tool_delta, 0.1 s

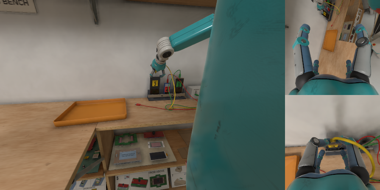R 90 74 655, -6 59 81, 73 58 -37, 40, tips 0 -13 121, 16 0 123, 0 41 123, -41 0 123. L -247 -162 17, 39 55 74, 85 9 -52, 126, tips 0 73 123, 73 0 123, 0 -73 123, -73 0 123. Base. Head -57 20. Camera 281, 0 34 94, 100 0 0

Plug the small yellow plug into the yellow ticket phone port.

R500500506491493501486t500509495i483500491m500500500r500500500 B500500500
